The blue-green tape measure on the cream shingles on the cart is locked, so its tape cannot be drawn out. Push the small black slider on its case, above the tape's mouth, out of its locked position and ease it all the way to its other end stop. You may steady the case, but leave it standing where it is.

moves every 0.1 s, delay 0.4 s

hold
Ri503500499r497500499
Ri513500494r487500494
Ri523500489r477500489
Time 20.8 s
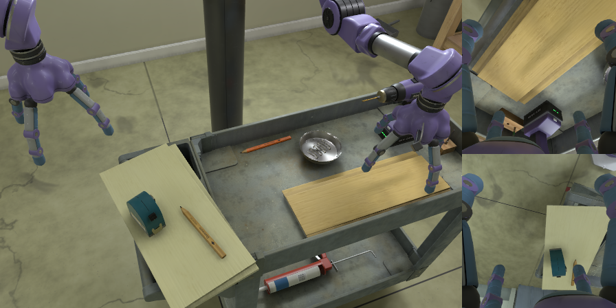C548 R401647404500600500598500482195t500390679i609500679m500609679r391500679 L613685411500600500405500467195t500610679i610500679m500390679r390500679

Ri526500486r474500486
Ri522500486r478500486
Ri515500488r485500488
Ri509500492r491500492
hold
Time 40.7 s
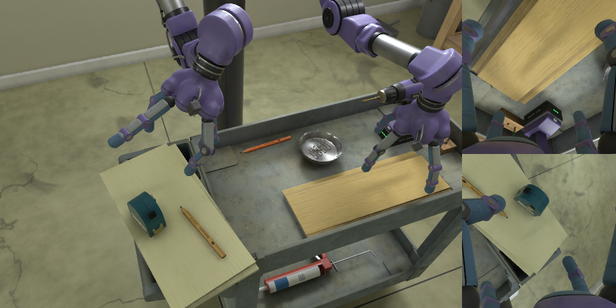C548 R466645384453582467435493576132t500424679i644500659m500576679r357500660 L613685411500600500405500467195t500610679i610500679m500390679r390500679

done
